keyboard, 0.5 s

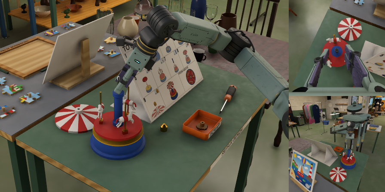R -45 604 1051, -45 89 10, 21 0 98, 44. Base. Camera 835, 2 52 85, 100 -4 0

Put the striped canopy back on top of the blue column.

> a82 f5 w42 k2 e2 l7
